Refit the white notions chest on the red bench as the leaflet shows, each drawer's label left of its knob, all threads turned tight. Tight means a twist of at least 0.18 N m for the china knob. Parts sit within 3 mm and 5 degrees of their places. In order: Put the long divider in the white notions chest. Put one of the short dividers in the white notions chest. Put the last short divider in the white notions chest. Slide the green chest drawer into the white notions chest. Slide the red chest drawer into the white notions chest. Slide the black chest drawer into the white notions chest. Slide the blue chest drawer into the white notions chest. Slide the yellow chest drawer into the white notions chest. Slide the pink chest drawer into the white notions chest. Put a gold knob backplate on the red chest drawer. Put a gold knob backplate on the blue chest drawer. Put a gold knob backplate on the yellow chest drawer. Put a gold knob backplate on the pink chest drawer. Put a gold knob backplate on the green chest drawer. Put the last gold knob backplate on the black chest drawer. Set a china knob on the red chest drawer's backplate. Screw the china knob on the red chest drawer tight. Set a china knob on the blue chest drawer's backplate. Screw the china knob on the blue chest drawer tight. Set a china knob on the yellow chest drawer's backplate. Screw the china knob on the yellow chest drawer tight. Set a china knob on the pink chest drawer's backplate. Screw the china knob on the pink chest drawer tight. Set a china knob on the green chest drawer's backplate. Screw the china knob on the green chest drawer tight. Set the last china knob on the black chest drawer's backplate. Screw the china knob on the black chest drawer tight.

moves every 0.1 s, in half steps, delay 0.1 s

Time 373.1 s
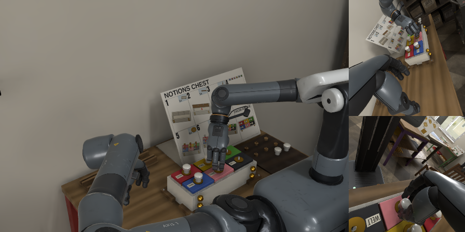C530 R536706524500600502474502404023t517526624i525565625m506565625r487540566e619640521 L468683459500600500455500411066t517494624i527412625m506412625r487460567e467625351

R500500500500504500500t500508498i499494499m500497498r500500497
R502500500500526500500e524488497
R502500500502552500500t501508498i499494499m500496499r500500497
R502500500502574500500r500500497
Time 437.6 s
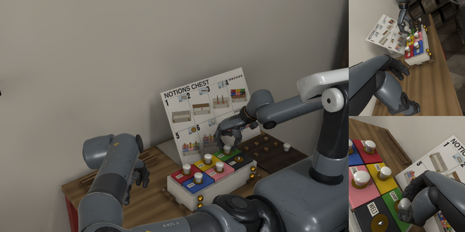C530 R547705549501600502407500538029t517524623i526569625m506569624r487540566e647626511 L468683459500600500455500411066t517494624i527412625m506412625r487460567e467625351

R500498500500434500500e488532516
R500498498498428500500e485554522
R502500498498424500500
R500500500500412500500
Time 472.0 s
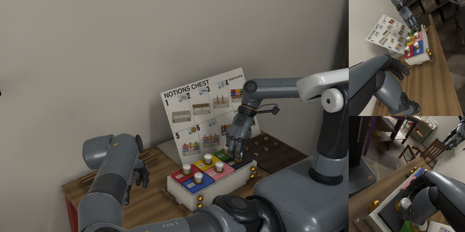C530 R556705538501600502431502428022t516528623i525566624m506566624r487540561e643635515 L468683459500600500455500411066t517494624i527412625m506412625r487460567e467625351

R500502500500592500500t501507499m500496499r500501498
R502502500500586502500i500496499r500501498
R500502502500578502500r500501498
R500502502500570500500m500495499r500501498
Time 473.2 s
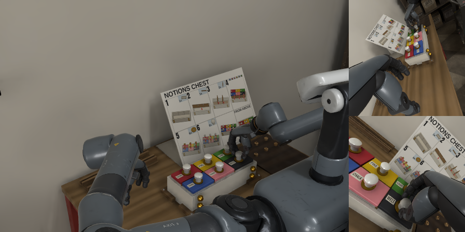C530 R555705537500600501446499584021t516528624i525565624m506566625r486543557e656634508 L468683459500600500455500411066t517494624i527412625m506412625r487460567e467625351

R500502502502598498500
R500502502500596498500e411514539
R500502502500596498500e409506531
R500502502500598498500
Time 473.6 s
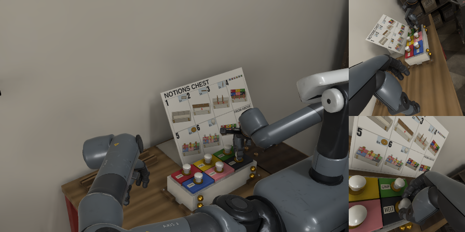C530 R555705538499600502517498599021t516528624i525565624m506566625r486543557e640638517 L468683459500600500455500411066t517494624i527412625m506412625r487460567e467625351

R500502500498598498500e413502515
R500502500498576498500e438488508
R500502498498536496500
R502502498
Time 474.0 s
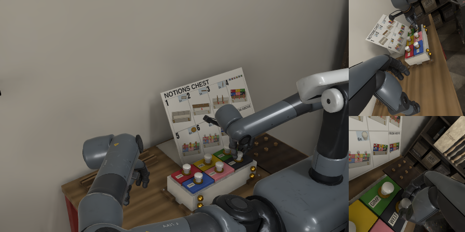C530 R555705538499600502574499567021t516528624i525565624m506565625r486543557e623637521 L468683459500600500455500411066t517494624i527412625m506412625r487460567e467625351

hold
hold
R500502498500494500500t501504499i500499500m500498499
R500502498500482500500t499500500i500499500m500501500
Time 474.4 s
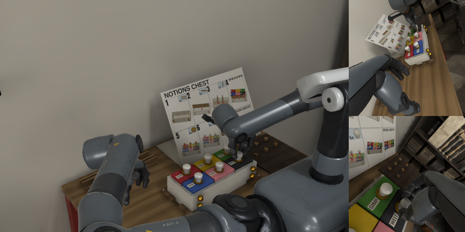C530 R555705538500600502577499564021t516527624i525565624m506565625r486543557e622637521 L468683459500600500455500411066t517494624i527412625m506412625r487460567e467624351

R502502500500460500500t500499500i500501500
R502502500500436500500t500498500i500501500m500502500e548488492
R500500500500414500500t500498500i500503500m500502500
R500498498500402500500t500498500m500503500
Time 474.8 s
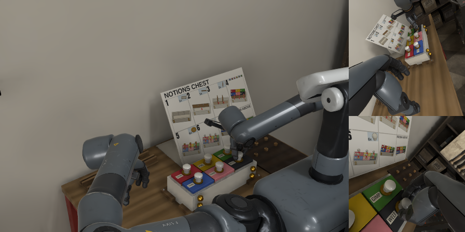C530 R555706538500600502555499583024t516526624i525566624m506567625r486543557e628636520 L468683459500600500455500411066t517494624i527412625m506412625r487460567e467625351

R502500498500396500500i500501500e595486467
R502498498500394500500r500499502
R502498498500394500500i500501500r500499505
R502498500500396502500r500499505
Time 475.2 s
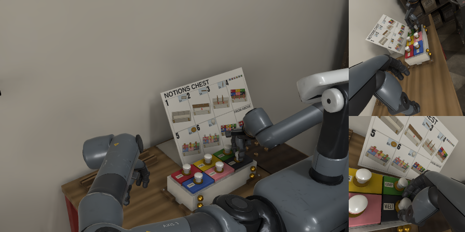C530 R555706537501600501482499598028t516524624i525568624m506570625r486542557e647633513 L468683459500600500455500411066t517494624i527412625m506412625r487460567e467625351

R500498500500402502500r500499506
R500498502500410502500r500499505
R500498502498418500500e512478484
R500498504500428500500
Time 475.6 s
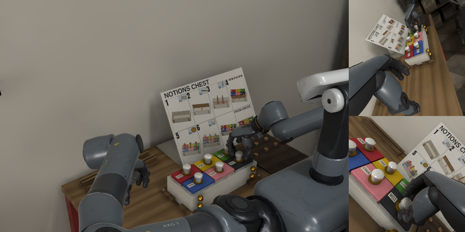C530 R556706537501600502420500560029t516524624i526569624m506570625r487541565e659632505 L469683459500600500455500411066t517494624i527412625m506412625r487460567e467625351

R500496504500434502500
R502500502500434500500
R502498502500434500500
R500498500500432500500e477516521
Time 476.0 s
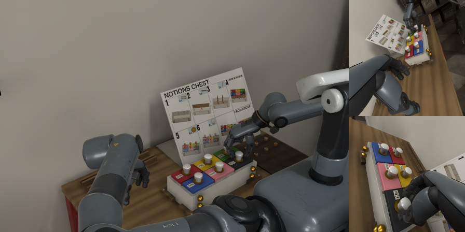C530 R556706538501600502401500513029t516524624i526569624m506570625r487541566e657628505 L468683459500600500455500411066t517494624i527412625m506412625r487460567e467625351

R500500498498426500500
R500502498498412500500
R500498500500400500500
R500500500500394498500
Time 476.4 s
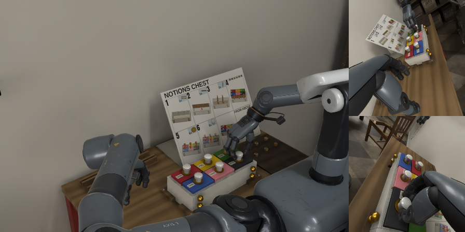C530 R556706538500600502410501457029t516524624i526569624m506570625r487541566e650632511 L468683459500600500455500411066t517494624i527412625m506412625r487460567e467625351

R500500500498406498500
R500500500498448498500
R502500500500484498500
hold
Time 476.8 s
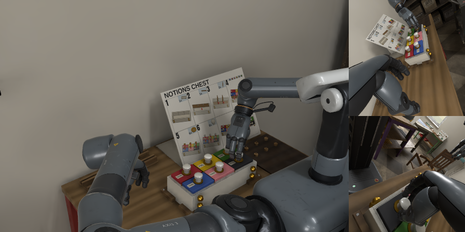C530 R555706538500600501452501412029t516524624i526569624m506570625r487541566e637638518 L468683459500600500455500411066t517494624i527412625m506412625r487460567e467625351

hold
hold
Rt500502500i500499500m500499500
Rt500506500i500496500m500495500
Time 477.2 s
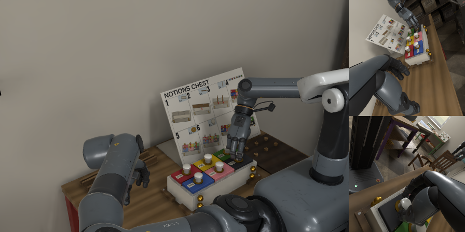C530 R556706538500600502453502412029t516524624i526569624m506570625r487541566e637638518 L468683459500600500455500411066t517494624i527412625m506412625r487460567e467625351

hold
Rt500505500i500496500m500495500
Rt501502500i500499500m500499500
Rt501506498i500498499m500497498r500500499
Rt501509497i500497499m500496498r500500497
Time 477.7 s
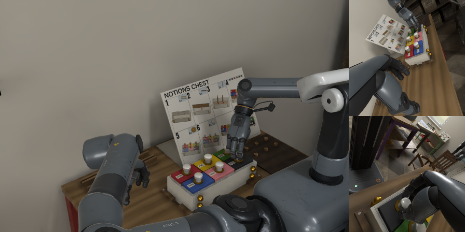C530 R556706538501600502453502412022t516527624i525566625m506566625r487541566e637638518 L468683459500600500455500411066t517494624i527412625m506412625r487460567e467625351

R500500500500520500500
R500500498500546500500i500496499r500500497
R500500498502570500500m500496499r500500497
R500500498502586500500e563472468
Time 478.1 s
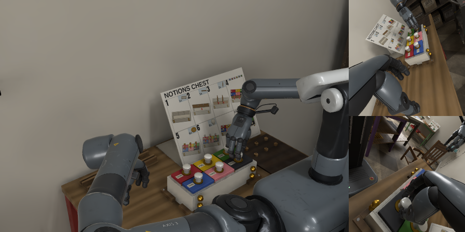C530 R556706538501600502433502425021t516529623i525566624m506566624r487541563e641638516 L468683459500600500455500411066t517494624i527412625m506412625r487460567e467625351

R500500498500592502500r500500497
R502500500500590502500
R502500500500584500500r500501497
R500500500500576500500
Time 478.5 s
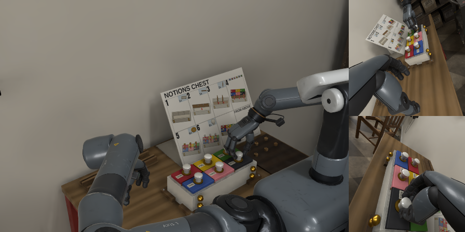C530 R556706538501600502401501483021t516529623i525566624m506566625r487541559e654632509 L468683459500600500455500411066t517494624i527412625m506412625r487460567e467625351

R498500500502570502500
R498500500502568502500r500501499
R498500498500570502500
R498500500500570500500
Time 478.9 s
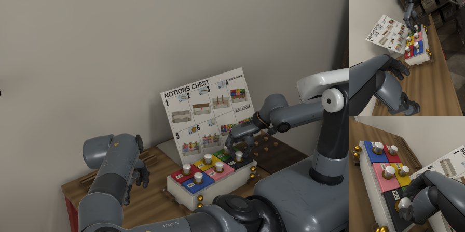C530 R556706538501600502407500536021t516529623i525566624m506565625r487542557e660631504 L468683459500600500455500411066t517494624i527412625m506412625r487460567e467625351

R498500500500580500500
R498500502500592500500
R498500502502596502500
R498500502502596500500
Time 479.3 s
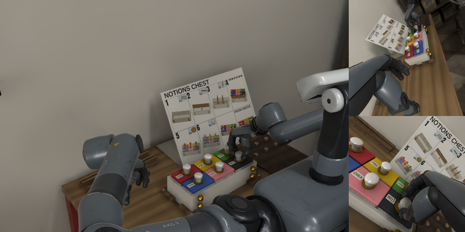C530 R555706537501600501445499584021t516529623i525566624m506565625r486542557e658635507 L468683459500600500455500411066t517494624i527412625m506412625r487460567e467625351

R498500502500596500500
R498500502500596500500
R500500502500596498500t503508499e407508535
R500500502500598498500
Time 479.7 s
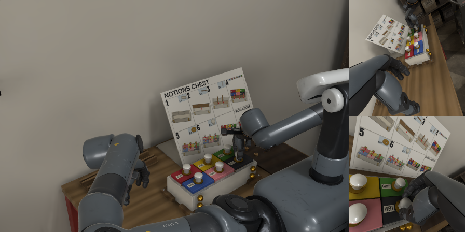C530 R555706537499600502515499599021t516529623i525566624m506565625r486542557e643640516 L468683459500600500455500411066t517494624i527412625m506412625r487460567e467625351

R500500502500598498500e413502521
R500500500498592498500e416472511 Le500502498
R500500500498560498500e444466502
hold
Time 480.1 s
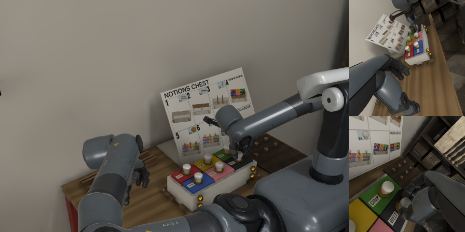C530 R555706538499600502574499567021t517529624i525566624m506565625r486542557e625638521 L468683459500600500455500411066t517494624i527412625m506412625r487460567e467625351

hold
hold
R500500500500494498500t501507499m500497499
R500500500500484500500t500503500i500499500m500499500
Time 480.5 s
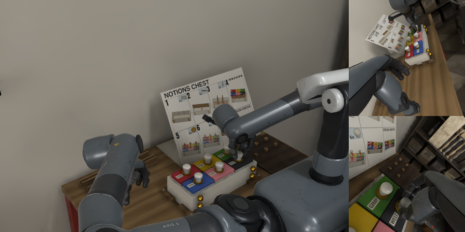C530 R555705538500600502576499565021t517529624i525566624m506565625r486542557e622637520 L468683459500600500455500411066t517494624i527412625m506412625r487460567e467625351

R500500500500460500500t500499500i500501500m500501500
R500500500500436500500i500501500
R502500498500414500500t500498500i500502500m500502500e567484484
R502500498500402500500t500498500i500502500m500503500
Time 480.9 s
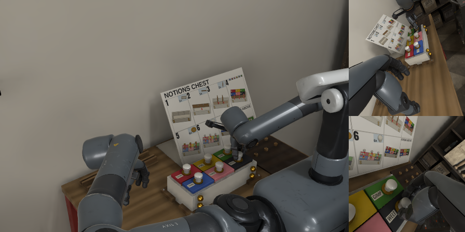C530 R555705538500600502548498588024t517527624i525568624m506567625r486542557e628636520 L468683459500600500455500411066t517494624i527412625m506412625r487460567e467625351

R500500498500396500500t500497500i500502500m500503500
R500500498500394500500r500499503
R502500500498396500500r500499505e589486455
R502500500498396502500r500499505
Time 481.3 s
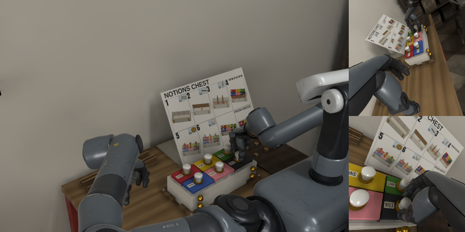C530 R555706537501600502471499596029t517524624i526570625m506570625r487542559e647634513 L468683459500600500455500411066t517494624i527412625m506412625r487460567e467626351

R502500500500404502500r500499505
R502500500500412502500r500499505
R500498502498420502500
R500498504498428500500
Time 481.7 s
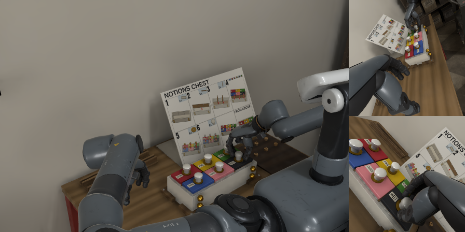C530 R556706537501600502416500554030t517524624i526570625m506570625r487540565e659631505 L468683459500600500455500411066t517494624i527412625m506412625r487460567e467625351

R502500502500434500500
R502500502500434500500e482484509
R500498502500432500500
R498498500500432500500e473516523
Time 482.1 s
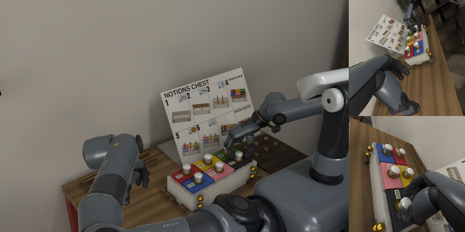C530 R556706538500600503400500506030t517524624i526570625m506570625r487540566e657628505 L468683459500600500455500411066t517494624i527412625m506412625r487460567e467625351

R500500498498428500500
R502500498498412500500
R500498498500398500500
R498500500500394498500
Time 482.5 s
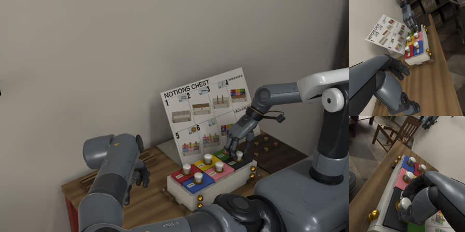C530 R556706538500600503415501448030t517524624i526570625m506570625r487540566e650632511 L469683459500600500455500411066t517494624i527412625m506412625r487460567e467625351

R498500500500408498500
R500502500500448498500
R502500500500484498500
hold
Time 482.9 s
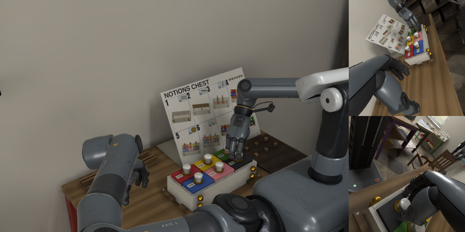C530 R555706538500600502453502412030t517524624i526570625m506570625r487540566e637638518 L468683459500600500455500411066t517494624i527412625m506412625r487460567e467625351

R502500500500500500500
hold
hold
Rt500506500i500497500m500495500
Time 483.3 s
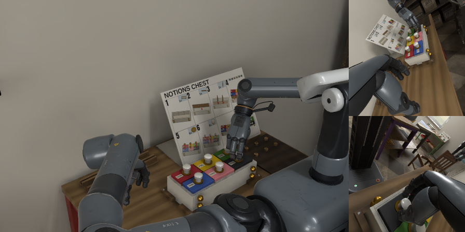C530 R556706538500600502453502412030t517524624i526570625m506570625r487540566e637638518 L468683459500600500455500411066t517494624i527412625m506412625r487460567e467625351

Rt500507500i500495500m500494500
hold
Rt500500499i500495500m500499499
Rt500505499i500499500m500497499
Rt500510497i500498499m500496498r500500498
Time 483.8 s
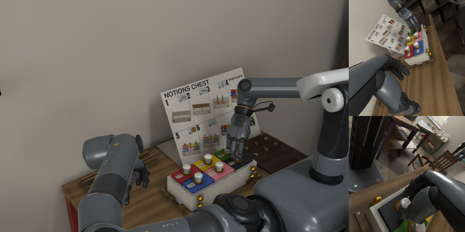C530 R556706538500600502453502412023t517526624i525566625m506566625r487540566e637638518 L468683459500600500455500411066t517494624i527412625m506412625r487460567e467625351

R500500500500508500500m500496499r500500497
R500500498500532500500t501508498
R502500498500558500500r500500497
R502500498500580500500r500500497e559474472
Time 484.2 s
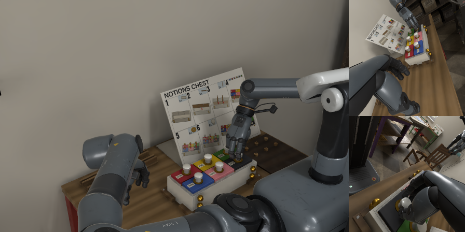C530 R556706538500600502439502421021t516528624i525566624m506566625r487540564e639638517 L468683459500600500455500411066t517494624i527412625m506412625r487460567e467625351

R502500498500592500500
R502500500500592500500t501508498i500497499m500495498r500500497
R500500500502586500500t501509498
R500500500502578500500i500496499r500501498
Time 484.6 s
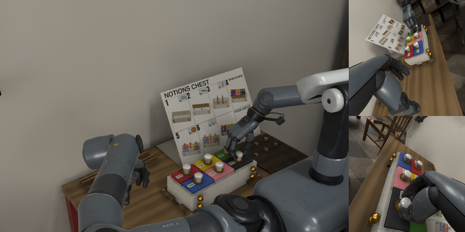C530 R556706538501600502403502476021t516529624i525566624m506566625r487540560e652632510 L468683459500600500455500411066t517494624i527412625m506412625r487460567e467625351

R500500500500572502500t502509498r500501498
R498500500500570502500
R498500498500570502500
R498498498500568502500r500501499
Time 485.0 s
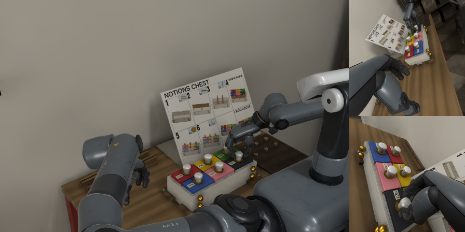C530 R556706538501600502404500530021t517528624i525566624m506566625r487541558e659631505 L468683459500600500455500411066t517494624i527412625m506412625r487460567e467625351

R498498500502574500500
R498500500502586500500
R498500500500594502500
R498498502500596502500
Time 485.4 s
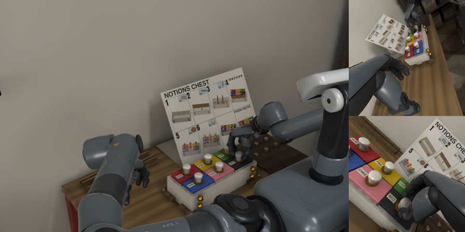C530 R556706537501600501438499578021t517529624i525566624m506566625r487542557e658634506 L468683459500600500455500411066t517494624i527412625m506412625r487460567e467625351

R498498502500598500500
R498498502502598498500
R498500502500598498500e411514541
R500500502500596498500e407504531
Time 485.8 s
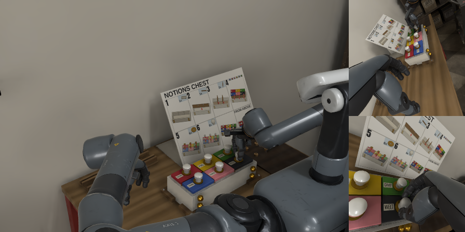C530 R555706537500600501506499600021t517529624i525566624m506566625r487542557e645639515 L468683459500600500455500411066t517494624i527412625m506412625r487460567e467625351

R500498502500596498500
R500498500500598498500e417502517
R500500500500578498500e430478508
R500498500500540498500
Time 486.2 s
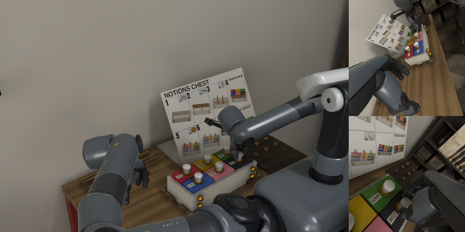C530 R555706538499600502570499572021t517529624i525566624m506566625r486542557e627640520 L468683459500600500455500411066t517494624i527412625m506412625r487460567e467625351

hold
hold
hold
hold
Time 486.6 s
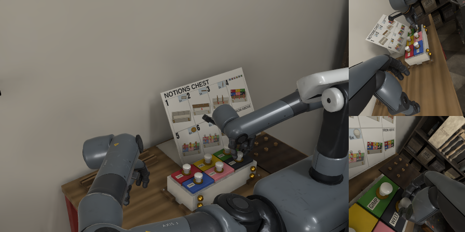C530 R555705538500600502577499564021t517528624i525566624m506566625r487542557e622638521 L468683459500600500455500411066t517494624i527412625m506412625r487460567e467625351

R500500500500494498500t502507499i500497500m500496499
R500500500500482500500t501503500i500499500m500498500
R500498500500460500500t500499500i500501500m500501500
R502500498498436500500
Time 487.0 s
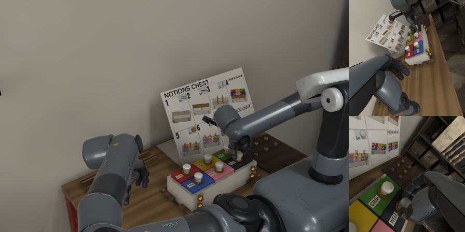C530 R555705538500600502570499572022t518528624i525567625m506566625r487542557e623638521 L468683459500600500455500411066t517494624i527412625m506412625r487460567e467625351

R502500498498416500500t499498500i500502500m500502500e567482484
R502500498500402500500t499498500i500502500m500503500
R500498498500396500500
R502500498500396502500t500498500i500500499r500499503
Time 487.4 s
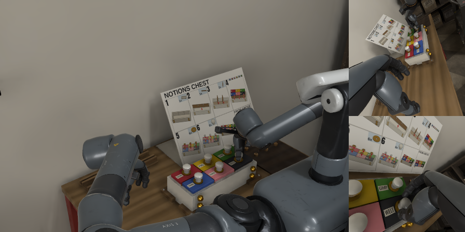C530 R555706537501600501511499599027t517526624i526569625m506569625r486542557e637635517 L468683459500600500455500411066t517494624i527412625m506412625r487460567e467625351

R502500500500396502500i500499500r500499505e590486453
R502500500500396500500i500501500r500499505
R500500500500404502500r500499506
R500500500498412502500i500501500r500499505
